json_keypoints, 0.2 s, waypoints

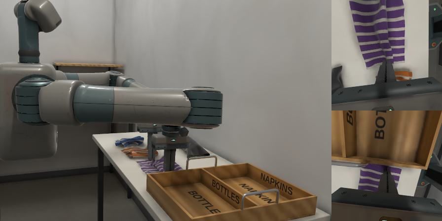R 510 -125 15, -1 1 -100, -100 3 1, 2. L 540 130 16, -1 0 -100, -100 3 1, 2. Base. Camera 49 -1138 445, 39 91 -16, 92 -39 4
{"right": {"points": [511.9, -125.7, 135.1, 521.4, -125.4, 15.0, 499.5, -124.7, 15.3]}, "left": {"points": [541.4, 130.3, 136.4, 529.0, 130.3, 16.5, 551.4, 129.7, 16.3]}, "base": [0.0, 0.0, 0.000]}

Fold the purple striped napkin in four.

{"right": {"points": [511.7, -125.4, 134.5, 520.3, -125.2, 14.4, 500.3, -124.5, 14.7]}, "left": {"points": [542.3, 130.4, 134.8, 528.2, 130.4, 15.0, 553.8, 129.6, 14.7]}, "base": [0.0, -0.1, 0.000]}
